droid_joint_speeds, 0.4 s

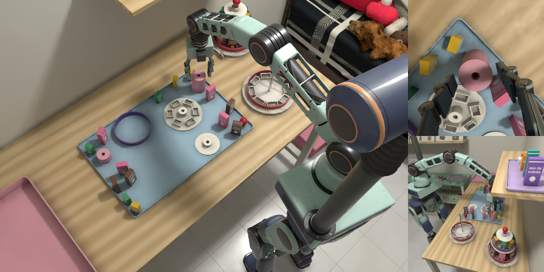R joints -14 67 -2 56 2 58 27, 670 150 106, 0 0 -100, -26 -97 0, 70. Torso joints 441. Base. Camera -231 583 1374, 44 -22 -87, -43 -90 2

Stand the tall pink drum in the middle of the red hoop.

[0.00, 0.05, 0.00, -0.01, 0.00, -0.04, 0.00, 0.49, 0.000, 0.000, 0.000, 0.000]
